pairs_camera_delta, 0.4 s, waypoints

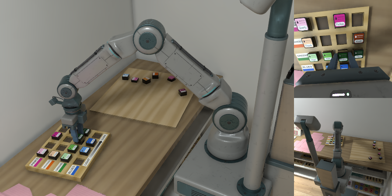R -271 149 1324, 4 84 54, 32 -52 79, 32. Base. Camera 877, -5 -84 -54

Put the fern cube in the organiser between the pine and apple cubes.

position x=+1 y=+9 z=+6 grip=-12 | base forward=+0 left=+0 turn_left=+0.0
